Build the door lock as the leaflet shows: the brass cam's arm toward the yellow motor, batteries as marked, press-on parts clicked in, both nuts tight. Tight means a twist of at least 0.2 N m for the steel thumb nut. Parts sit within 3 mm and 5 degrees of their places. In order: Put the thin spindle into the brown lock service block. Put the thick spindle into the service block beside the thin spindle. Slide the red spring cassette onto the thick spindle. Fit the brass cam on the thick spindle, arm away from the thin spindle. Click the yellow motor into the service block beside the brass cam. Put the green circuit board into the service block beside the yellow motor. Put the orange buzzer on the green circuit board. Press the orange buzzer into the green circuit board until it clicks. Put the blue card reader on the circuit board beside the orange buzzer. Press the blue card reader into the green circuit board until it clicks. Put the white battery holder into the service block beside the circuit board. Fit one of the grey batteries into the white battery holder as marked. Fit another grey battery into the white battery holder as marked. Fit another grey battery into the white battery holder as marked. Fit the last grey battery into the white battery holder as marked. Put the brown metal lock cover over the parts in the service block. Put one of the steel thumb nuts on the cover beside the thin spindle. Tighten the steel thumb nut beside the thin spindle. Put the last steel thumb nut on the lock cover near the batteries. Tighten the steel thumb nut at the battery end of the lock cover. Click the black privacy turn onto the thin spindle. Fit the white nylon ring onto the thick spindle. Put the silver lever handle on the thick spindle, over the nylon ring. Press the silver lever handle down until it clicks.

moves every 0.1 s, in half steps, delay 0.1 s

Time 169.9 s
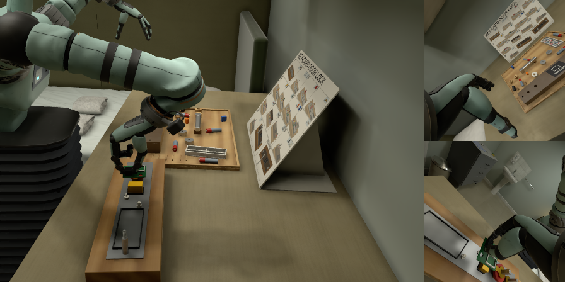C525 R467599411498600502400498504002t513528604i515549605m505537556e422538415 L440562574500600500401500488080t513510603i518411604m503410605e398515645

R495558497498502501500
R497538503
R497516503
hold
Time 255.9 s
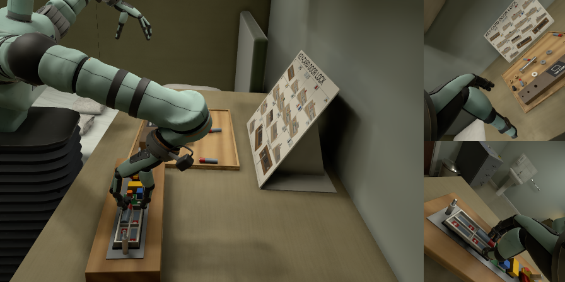C525 R472608401500600500400500497021t513522605i520556605m506556605e427545417 L440562575500600500401500488080t513510603i518411604m503410605e398516645

R501510502m499501501
R502510499
R502508499m499497500
R500506500
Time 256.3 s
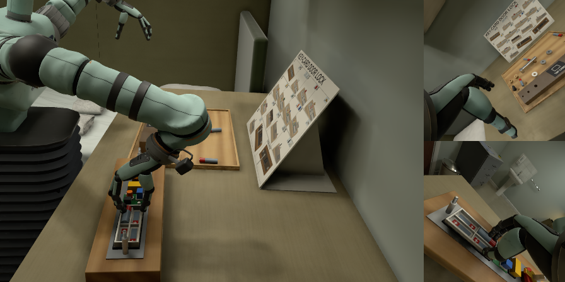C525 R472610402500600500400500497024t513522605i520558605m505561606e428546417 L440562575500600500401500488080t513510603i518411604m503410605e398516645

Ri500498500m500494499
Ri500498500m500494499
R503498501i500498500m500493499
R503490501i500497500
R500474500m499491498
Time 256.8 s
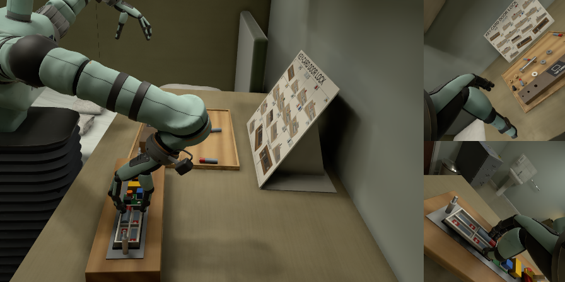C525 R472610402500600500400500497024t513522605i520557606m506560607e428546417 L440562575500600500401500488080t513510603i518411604m503410605e398516645

R500460500
R497468503i499500500m500499500
Ri500501500m501503501
hold
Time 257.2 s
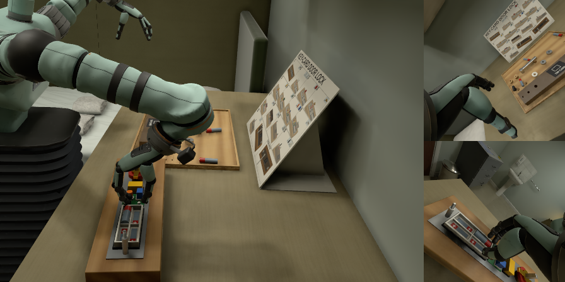C525 R473604402500600500400500497019t513522605i520555605m505553605e426543417 L440562575500600500401500488080t513510603i518411604m503410605e398516645

Ri500501500m500503500
hold
R498496501m500501500
hold
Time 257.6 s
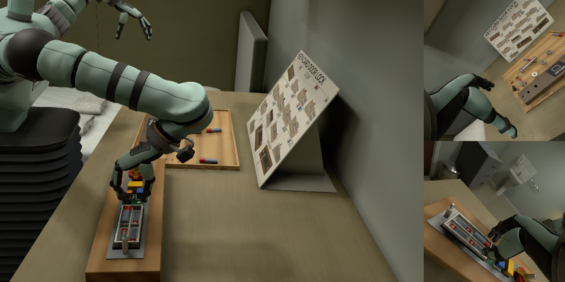C525 R472604401500600500400500497021t513522605i520556606m505556605e427543417 L440562575500600500401500488080t513510603i518411604m503410605e398516645

hold
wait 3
R497478505t500498500i500502500m500502500
R499462511500502500500
R505470534500510500500
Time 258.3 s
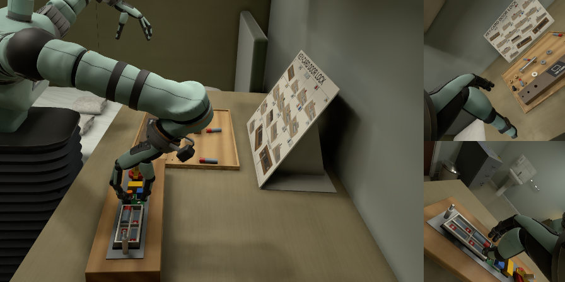C525 R473602402500600500400500497023t513522605i520557606m506557605e426541418 L440562574500600500401500488080t513510603i518411604m503410605e398516645

R514488561500516500500
R521502588498524501500
R527508607500530500500
R529508619502532499500
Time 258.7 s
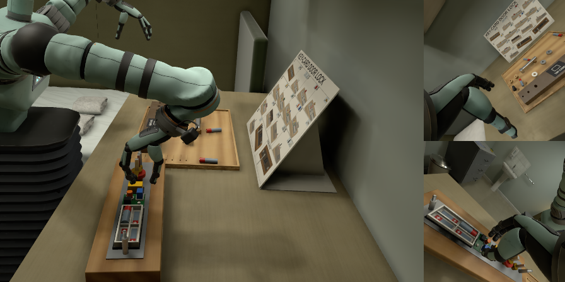C525 R477600417500600499401500512025t513520605i520558606m506558606e430542421 L440562575500600500401500488080t513510603i518411604m503410605e398516645

R528508623502534499500
R528508623500536500500
R530510623500534500500
R530510623502534499500
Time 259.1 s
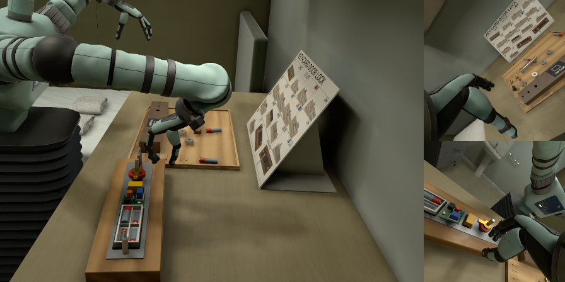C525 R484603443500600499407500537025t513520605i520558606m506558606e438549426 L440562575500600500401500488080t513510603i518411604m503410605e398516645

R530510623502536499500
R529510621502534499500
R529508621502534499500
R530508623501536497500
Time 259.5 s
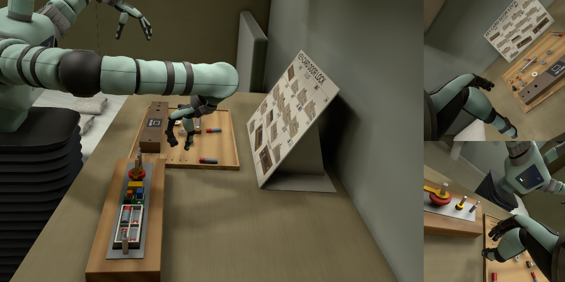C525 R491606470499600499419500559025t513520605i520558606m506558606e446557435 L440562575500600500401500488080t513510603i518411604m503410605e398516644

R530508623501536497500
R530510623502534499500
R532510622503534497500
R530508623501534497500
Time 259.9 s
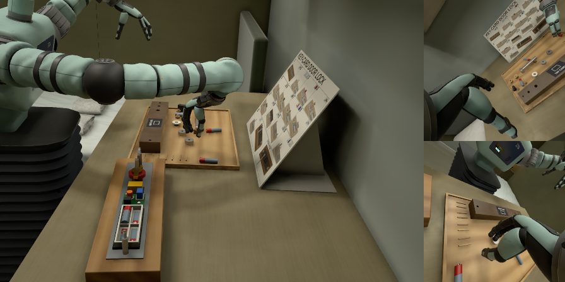C525 R498608497499600499437500578025t513520605i520558606m506558606e452564449 L440562575500600500401500488080t513510603i518411604m503410605e398515644

R529508621501534497500
R529508613501534497500
R524508599501530497500
R519514576501522497500
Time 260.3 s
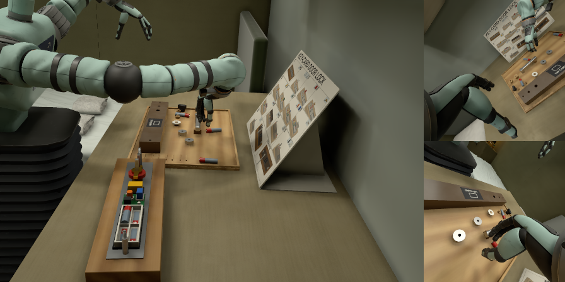C525 R505611523499600499458500591025t513520605i520558606m506558606e456567466 L440562575500600500401500488080t513510603i518411604m503410605e398515644

R512518551501514497500
R506524525501508497500
R500524506
R497514499
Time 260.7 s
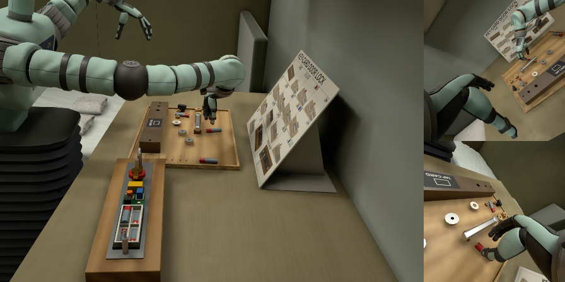C525 R507616532499600499467500594025t513520605i520558606m506558606e457570473 L440562575500600500401500488080t513510603i518411604m503410605e398515645

hold
hold
hold
hold
hold
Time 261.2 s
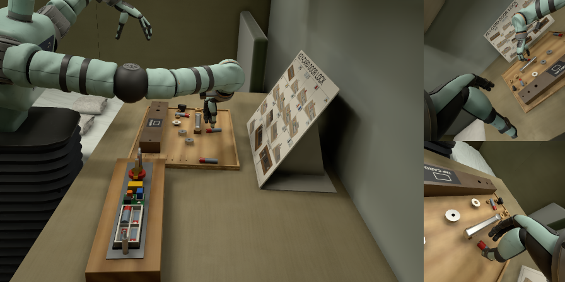C525 R507617532500600500467500594025t513520605i520558606m506558606e457570473 L440562575500600500401500488080t513510603i518411604m503410605e398515645

R496498495
hold
hold
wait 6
R496506499
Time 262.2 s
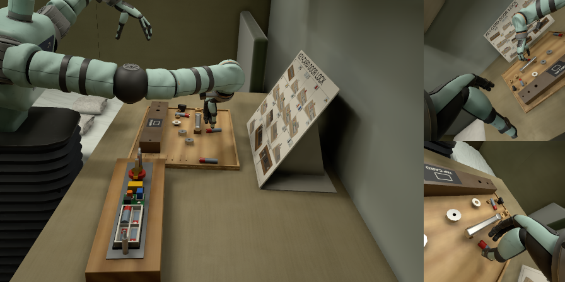C525 R507617532500600500467500594025t513520605i520558606m506558606e457571472 L440562575500600500401500488080t513510603i518411604m503410605e398516645

R494516500500502500500
R494518500
R496518499
R497514499
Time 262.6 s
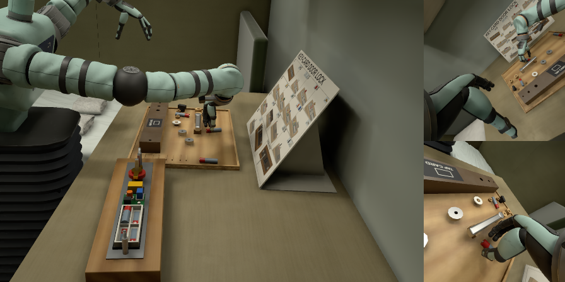C525 R507621532499600500468500595025t513520605i520558606m506558606e456573472 L440562575500600500401500488080t513510603i518411604m503410605e398516645

R497508499
hold
hold
hold
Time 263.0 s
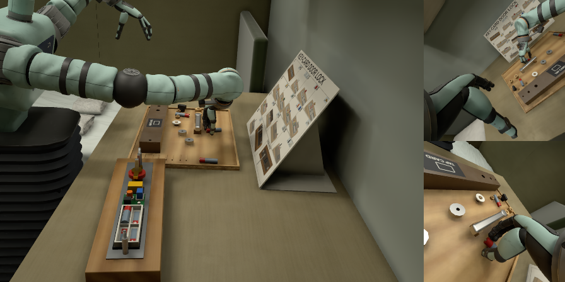C525 R507623532499600500468500595025t513520605i520558606m506558605e456574473 L440562575500600500401500488080t513510603i518411604m503410605e398515645

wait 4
Rt500507500i500494500m500495500
hold
Ri500494500m500494500
R496500499t500507500i500494500m500494500
Ri500494500m500494500
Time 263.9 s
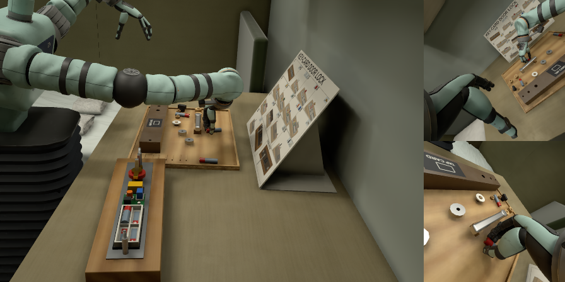C525 R507623532500600499468500595013t513526605i520551606m506552606e456574473 L440562575500600500401500488080t513510603i518411604m503410605e398516645

Rt500505499i500493499m500494499
Rt501507498i500497499m500498499
R497500499t501512496i499496498m499497498
Rt502518494i498494497m499495497
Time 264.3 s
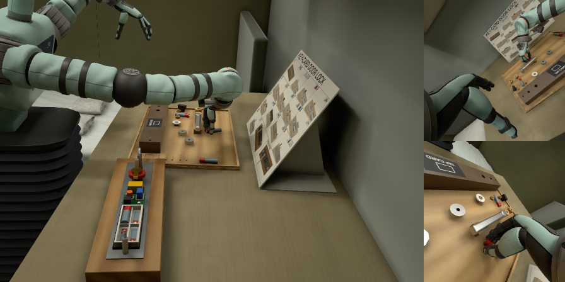C525 R507623532500600499468500595010t513527605i521549606m506550606e456574473 L440562575500600500401500488080t513510603i518411604m503410605e398516645

Rm499494497
hold
Ri499492497
hold
